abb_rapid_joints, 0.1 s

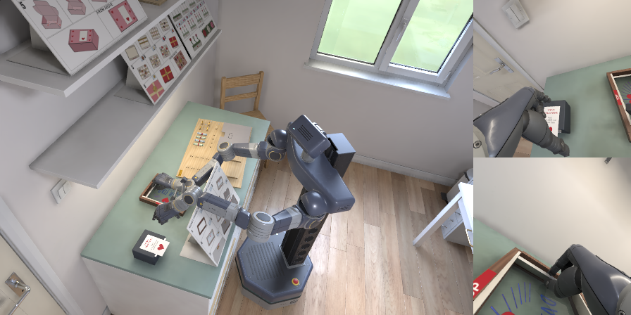R joints 29 66 -91 60 -12 -66 100, 737 -294 29, 53 -35 -77, 62 -46 64, 0, tips 16 36 124, 17 52 126, 6 45 63, -10 43 56, -22 42 51. L joints 13 111 -105 54 98 -55 41, 691 43 202, 1 -14 -99, -100 8 -2, 64, tips 15 7 125, 15 -101 125, 6 -44 74, -9 -40 66, -21 -40 60. Torso joints 480. Base. Camera 694 877 1422, -24 -67 -70, -96 25 9
T_ROB_R: MoveAbsJ [28.9,65.8,-91.3,59.7,-11.8,-66.3,100.4], vmax, fine, tool0;
T_ROB_R: g_MoveTo 0.0;
T_ROB_R: Set_thumb [15.7,35.8,124.3];
T_ROB_R: Set_index [16.5,51.9,125.6];
T_ROB_R: Set_middle [6.4,44.8,62.8];
T_ROB_R: Set_ring [-10.0,42.6,55.6];
T_ROB_R: Set_little [-21.9,41.6,50.6];
T_ROB_L: MoveAbsJ [13.3,110.6,-105.4,53.6,98.1,-55.2,41.3], vmax, fine, tool0;
T_ROB_L: g_MoveTo 64.1;
T_ROB_L: Set_thumb [15.0,6.9,124.6];
T_ROB_L: Set_index [15.2,-100.7,125.3];
T_ROB_L: Set_middle [6.3,-43.6,74.3];
T_ROB_L: Set_ring [-9.5,-40.3,66.5];
T_ROB_L: Set_little [-21.2,-39.5,59.6];
Set_torso [479.9];
Set_base [0.0,0.0,0.0];

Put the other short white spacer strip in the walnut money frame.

T_ROB_R: MoveAbsJ [28.5,65.6,-91.4,59.2,-12.6,-66.8,101.1], vmax, fine, tool0;
T_ROB_R: Set_thumb [15.7,34.8,124.3];
T_ROB_R: Set_index [16.5,52.9,125.6];
T_ROB_R: Set_middle [6.4,44.3,63.3];
T_ROB_R: Set_ring [-10.3,42.5,55.6];
T_ROB_R: Set_little [-21.3,41.1,50.9];
T_ROB_L: MoveAbsJ [13.3,110.6,-105.4,53.6,98.1,-55.2,41.2], vmax, fine, tool0;
T_ROB_L: g_MoveTo 63.5;
T_ROB_L: Set_thumb [15.7,6.9,124.3];
T_ROB_L: Set_index [15.2,-100.7,125.5];
T_ROB_L: Set_middle [6.3,-43.7,74.6];
T_ROB_L: Set_little [-21.1,-39.6,59.7];
Set_base [0.0,-0.1,0.0];
